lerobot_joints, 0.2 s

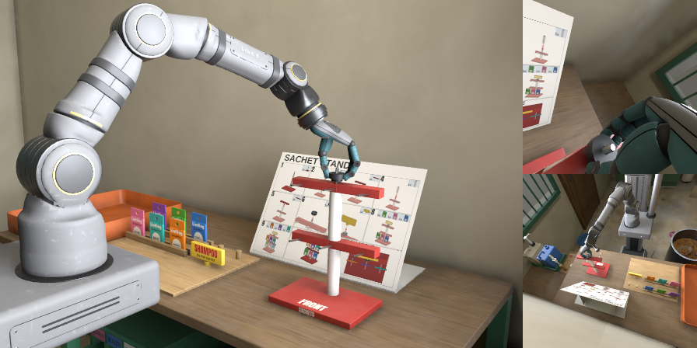R joints 7 28 -12 83 -28 46 63, 555 -213 282, 1 1 -100, 45 -89 -1, 26, tips 13 20 105, 18 59 105, 3 58 105. Torso joints 590. Base. Camera -361 -738 481, 77 61 -19, 62 -78 1
{"j1.pos": 7.0, "j2.pos": 27.8, "j3.pos": -12.4, "j4.pos": 83.4, "j5.pos": -27.9, "j6.pos": 46.0, "j7.pos": 62.5, "grip.pos": 32, "thumb_x.pos": 12.6, "thumb_y.pos": 19.9, "thumb_z.pos": 104.8, "index_x.pos": 18.1, "index_y.pos": 59.0, "index_z.pos": 105.4, "middle_x.pos": 3.2, "middle_y.pos": 58.3, "middle_z.pos": 104.9, "t1.pos": 590.3, "forward.pos": 0.0, "left.pos": 0.0, "turn_left.pos": 0.0}

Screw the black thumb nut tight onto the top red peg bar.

{"j1.pos": 1.7, "j2.pos": 35.9, "j3.pos": -17.3, "j4.pos": 72.0, "j5.pos": -27.6, "j6.pos": 62.4, "j7.pos": 81.0, "grip.pos": 14, "thumb_x.pos": 14.2, "thumb_y.pos": 32.3, "thumb_z.pos": 102.3, "index_x.pos": 17.4, "index_y.pos": 50.2, "index_z.pos": 103.5, "middle_x.pos": 3.8, "middle_y.pos": 53.5, "middle_z.pos": 103.4, "t1.pos": 590.2, "forward.pos": -0.1, "left.pos": -0.1, "turn_left.pos": 0.0}
